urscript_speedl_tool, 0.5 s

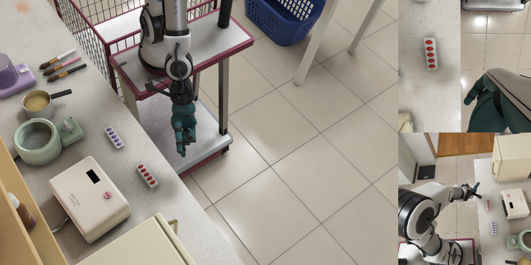R 12 942 543, 7 36 -93, 15 92 37, 38, tips 15 10 125, 15 83 125, 6 44 75, -10 40 67. Camera 1121, 5 84 54, 100 -6 0

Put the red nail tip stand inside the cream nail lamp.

speedl(in_tool([0.091, 0.052, 0.018, -0.28, -0.06, 0.59]), a=5)
rq_move(154)
set_thumb([0.000, 0.000, 0.000])
set_index([0.000, 0.000, 0.000])
set_middle([0.000, 0.000, 0.000])
set_ring([0.000, 0.000, 0.000])
